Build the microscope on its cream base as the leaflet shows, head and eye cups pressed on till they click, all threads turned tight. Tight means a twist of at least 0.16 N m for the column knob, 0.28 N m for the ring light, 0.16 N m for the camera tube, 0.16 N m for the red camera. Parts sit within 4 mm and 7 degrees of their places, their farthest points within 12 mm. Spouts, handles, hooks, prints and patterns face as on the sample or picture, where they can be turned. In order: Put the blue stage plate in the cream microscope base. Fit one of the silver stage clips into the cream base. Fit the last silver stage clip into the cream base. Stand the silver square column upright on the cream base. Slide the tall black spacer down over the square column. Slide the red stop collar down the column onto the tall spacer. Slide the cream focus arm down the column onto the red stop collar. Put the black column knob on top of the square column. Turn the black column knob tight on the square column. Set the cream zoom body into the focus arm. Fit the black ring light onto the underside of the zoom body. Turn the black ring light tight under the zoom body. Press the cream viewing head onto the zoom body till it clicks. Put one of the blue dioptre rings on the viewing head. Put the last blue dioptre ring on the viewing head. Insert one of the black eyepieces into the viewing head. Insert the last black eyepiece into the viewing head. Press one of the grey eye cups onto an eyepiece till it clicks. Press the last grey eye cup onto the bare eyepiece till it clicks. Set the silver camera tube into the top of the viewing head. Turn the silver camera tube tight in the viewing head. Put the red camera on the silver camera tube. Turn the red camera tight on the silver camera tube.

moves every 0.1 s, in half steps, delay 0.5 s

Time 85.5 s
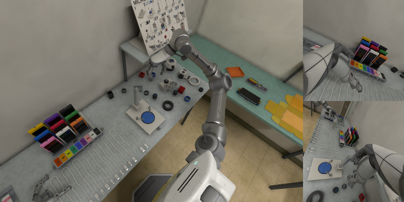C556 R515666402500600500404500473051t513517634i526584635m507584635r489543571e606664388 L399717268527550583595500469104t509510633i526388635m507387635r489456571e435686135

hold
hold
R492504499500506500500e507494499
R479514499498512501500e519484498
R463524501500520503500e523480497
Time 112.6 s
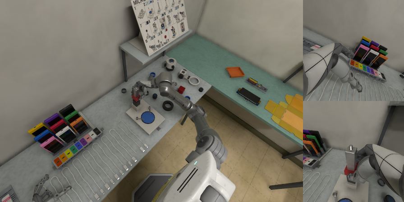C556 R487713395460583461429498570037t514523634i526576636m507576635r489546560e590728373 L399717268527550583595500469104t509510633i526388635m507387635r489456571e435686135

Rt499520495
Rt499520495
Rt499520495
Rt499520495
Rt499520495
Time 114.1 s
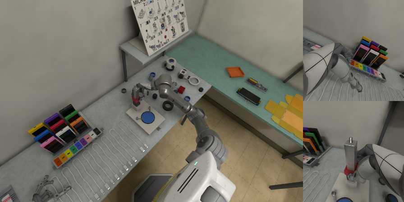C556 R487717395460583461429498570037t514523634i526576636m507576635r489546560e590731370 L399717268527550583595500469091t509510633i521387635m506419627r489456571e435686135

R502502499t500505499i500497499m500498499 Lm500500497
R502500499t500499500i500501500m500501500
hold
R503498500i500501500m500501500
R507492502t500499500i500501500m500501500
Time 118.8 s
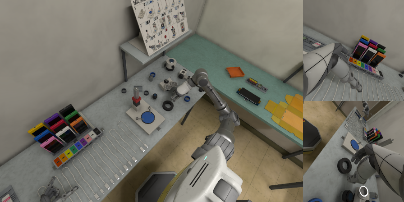C556 R559728407483597519419497442049t513518634i526583635m507583635r489544571e639721361 L409717268524550583596500472073t509510633i517389635m507453580r489456571e447686135

B478437530
B477434531
B476433532
B476432532
B476433532
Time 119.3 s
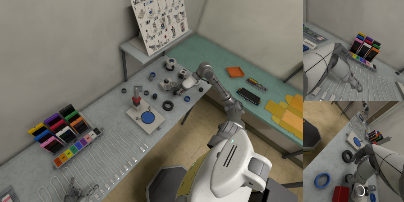C556 R570728421481597518424497435049t513518634i526583635m507583635r489544571e653721381 L433717269516550585598500481073t509510633i517389635m507453580r489456571e481686140

B477434531
B478436530
B479439529
B480443527
B481448525
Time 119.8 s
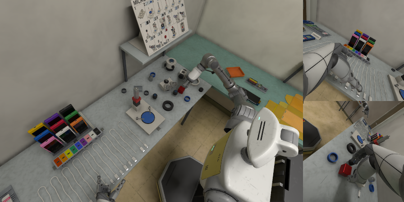C556 R582728439479597515432497427049t513518634i526583635m507583635r489544571e669721411 L462717272507550587600500492073t509510633i517389635m507453580r489456571e527686151

B483453522
B485459520
B487465517
B489472513
B492479510
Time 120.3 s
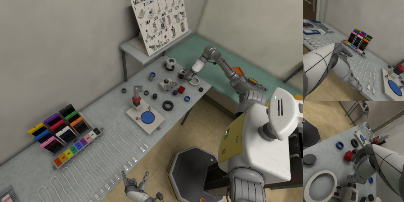C556 R591728458478597513440497420049t513518634i526583635m507583635r489544571e681721440 L490717280497550587600500503073t509510633i517389635m507453580r489456571e569686166

B495486507
hold
hold
hold
hold
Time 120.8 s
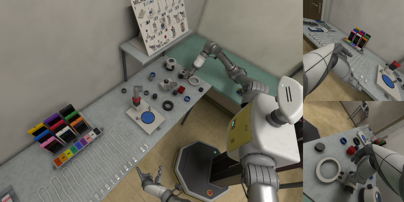C556 R596728471477597511446497416049t513518634i526583635m507583635r489544571e687721459 L508717286491550586599501510073t509510633i517389635m507453580r489456571e594686177

hold
hold
hold
hold
R504518505
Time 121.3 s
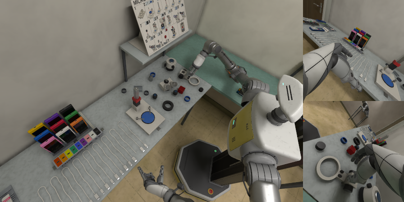C556 R596728473477597511447497415049t513518634i526583635m507583635r489544571e688721462 L510717286490550586599500511073t509510633i517389635m507453580r489456571e598686179

R506534511
R506526508501498502500
hold
R502500499
hold
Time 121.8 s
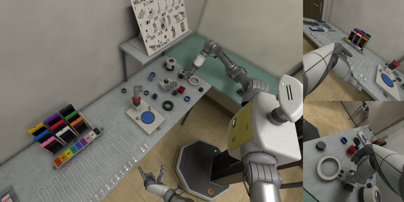C556 R596728473477597511447497415049t513518634i526583635m507583635r489544571e688721462 L511717286490550586599500511073t509510633i517389635m507453580r489456571e598686179

hold
hold
R498506501
R496518501
R492532503499500498500
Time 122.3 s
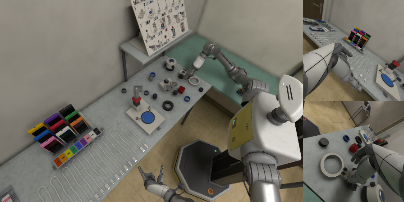C556 R597733474476596511448497415049t513518634i526583635m507583635r489544571e689723460 L511717286490550586599500511073t509510633i517389635m507453580r489456571e598686179

R491542505
R489546506
R491546505t500502500m500499500
R492540503t501505500i500496500m500495500
R494532502t501508500i500492500m500492500
R497520502t502510500i500490500m500490500
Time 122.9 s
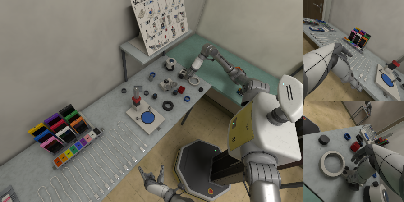C556 R596737475477597511448497415049t513518634i526583635m507583635r489544571e688724460 L511717286490550586599500511073t509510633i517389635m507453580r489456571e598686179

R498510501t502510500i500489500m500489500
Rt500500499i500501501m499500500
Rt501512497i499497499m499496498r500500498
Rt502524492i498492497m499491495r500500497
Rt503530490i498487496m500487494r500500497
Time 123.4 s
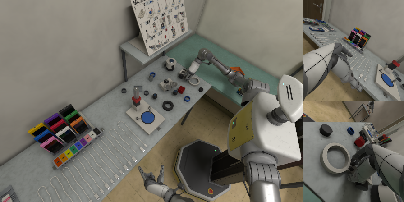C556 R593749476477597511448497415037t514524634i526578635m507577635r489544571e687728457 L511717286490550586599500511073t509510633i517389635m507453580r489456571e598686179

Rt502528491r500500497
Rt502528491i498485496m499485495r500500497
Rt502528491m499485495r500500497 L501500502t501496501i500502501
R502492499t502528491r500501497 L497506510501500502500t501495501i500504501
R502482499t502529491r500501497 L491516525t500488503i500511503m500500499r500500499
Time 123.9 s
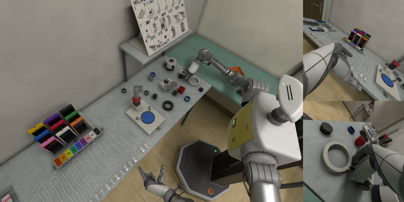C556 R593750476477597511448497415031t515528633i525575635m507574635r489544569e687729457 L511717286490550586599500511073t509510633i517389635m507453580r489456571e598686179

R496464495t502529491r500501497 L484530545505500504500t500499500i499501500m499500500r500500501
R489446489t502529490i499486496r500501497e484488515 L481542560508500504500t500498500i500502500m500501500r500500501
R472434474501502502500t502529490 L482548575508500504500t499484501i500516502m500500498r500500498
R455428459t502529490r500501498 L487550584505502504500t500503499i500498499m501500500r500501500
R441430447498502501500t502529490r500501499 L496548589505502504500t499500500i500499500
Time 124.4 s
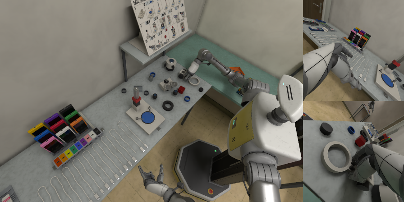C556 R593750476477597511448497415030t515528633i525574635m507574635r489544565e687729457 L510718287490549586599501511068t509507634i517392636m507453580r489456571e598688180

R435436442498504501500t501529490 L504546590504500502500t499491500i500508500m500500499r500500499e473598577
R431440437500504503500t501529490 L516540592504498502500t499501500i500499500m500500501r500499500e480590579
R431442434t501529490 L526534592t499493500i500507500m500500498r500499498
R429446431500502503500t501529490e416492512 L536524591t499511498i500488498m500500501r500500501
R427448433500504503500t501529490 L543512591501498502500i500491498
